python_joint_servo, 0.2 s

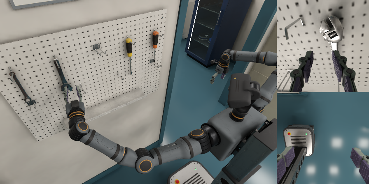R joints 2 140 115 137 -72 17, 402 -336 -18, 0 0 -100, 0 -100 0, 106. L joints 56 78 55 119 -58 -61, 538 672 259, 97 -18 14, 16 97 18, 40. Torso joints 626. Camera -156 715 829, 62 -38 -69, -52 -85 0
right.servo_j([0.028, 2.438, 2.014, 2.395, -1.264, 0.295])
right.gripper.move(0.106)
left.servo_j([0.974, 1.358, 0.957, 2.069, -1.012, -1.066])
left.gripper.move(0.040)
torso.move(0.626)

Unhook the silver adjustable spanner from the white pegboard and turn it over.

right.servo_j([0.027, 2.438, 2.014, 2.396, -1.264, 0.295])
left.servo_j([1.010, 1.336, 0.944, 2.006, -0.966, -0.915])
